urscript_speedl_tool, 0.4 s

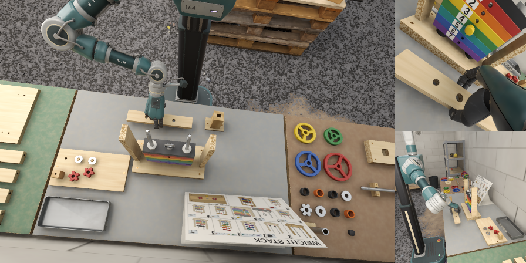R -73 883 376, -1 100 -1, -8 -1 -100, 44, tips 15 17 124, 24 76 126, 6 76 125, -10 41 57, -22 41 52. Base. Camera 933, 10 93 34, 99 -10 0

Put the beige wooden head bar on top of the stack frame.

speedl(in_tool([0.032, 0.060, -0.189, 0.00, 0.00, 0.00]), a=5)
rq_move(177)
set_thumb([0.000, 0.000, 0.000])
set_index([0.000, 0.000, 0.000])
set_middle([0.000, 0.000, 0.000])
set_ring([-0.001, 0.002, -0.002])
set_little([0.000, 0.000, 0.000])
set_base([0.000, 0.000, 0.000])
